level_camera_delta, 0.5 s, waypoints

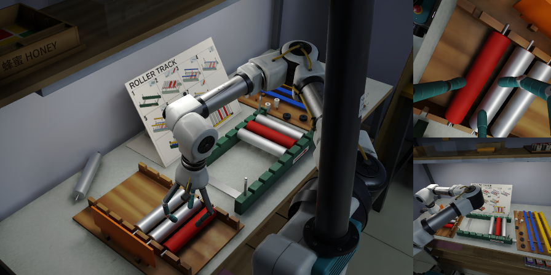R -59 914 849, -11 99 9, -76 -14 63, 56, tips 0 -34 199, 29 17 199, -30 17 199. Base. Camera 1815, -1 61 79, 100 1 0

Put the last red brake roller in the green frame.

R499546500500500500500t500500499i500500500m500500500 B500500500
